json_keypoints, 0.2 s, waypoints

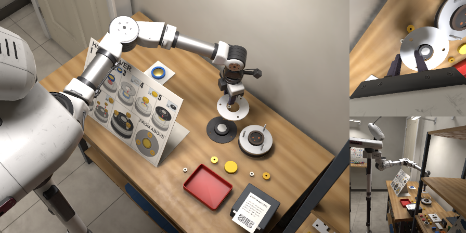R 806 -179 913, 1 1 -100, -47 -88 -1, 35. Base. Camera 62 -655 2195, 36 37 -85, 70 -72 -1
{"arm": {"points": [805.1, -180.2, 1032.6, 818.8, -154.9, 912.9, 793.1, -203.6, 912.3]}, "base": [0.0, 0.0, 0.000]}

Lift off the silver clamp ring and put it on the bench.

{"arm": {"points": [810.3, -127.5, 1015.6, 821.6, -106.3, 895.8, 800.2, -146.9, 895.4]}}
